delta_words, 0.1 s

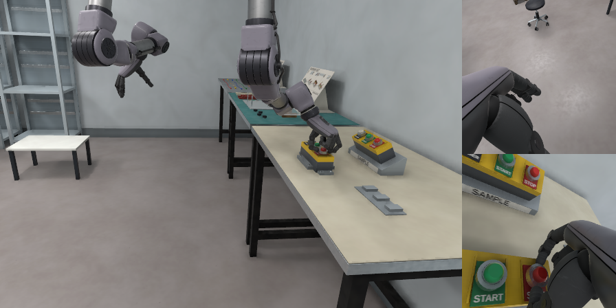R 335 350 1021, -1 100 0, 92 1 -40, 16, tips 14 24 108, 23 67 110, 5 44 63, -12 42 56, -28 40 51. L -375 188 1274, 23 92 33, 95 -28 13, 96, tips 15 12 123, 26 -105 124, 5 -106 125, -16 -106 122, -40 -102 103. Base. Camera 1211, 1 34 94, 100 -4 0

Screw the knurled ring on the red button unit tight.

R right 2 ccw 30 open 5t500496500i500503500m500500500r500501501l500500500 L right 0 B500500500
